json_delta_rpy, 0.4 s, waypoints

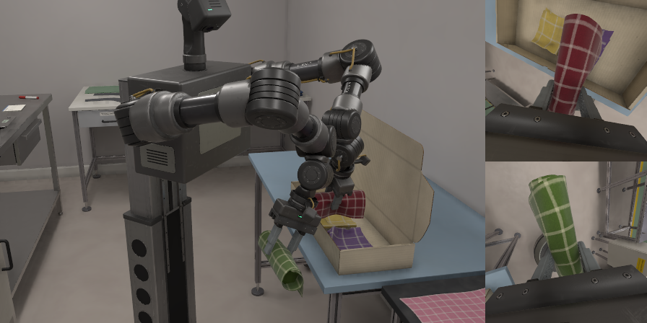R 407 -182 176, -28 -33 -90, -62 -65 44, 45. L 409 174 176, -28 34 -90, 65 -63 -44, 45. Base. Camera 852 -1109 776, -48 81 -34, 86 50 -1

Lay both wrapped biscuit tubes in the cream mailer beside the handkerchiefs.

{"right": {"position": {"x": -0.1, "y": -0.1, "z": 0.3}, "grip": 0.37}, "left": {"position": {"x": -0.1, "y": -0.2, "z": 0.3}, "grip": 0.36}, "base": {"forward": 0.0, "left": 0.0, "turn_left": 1.4}}
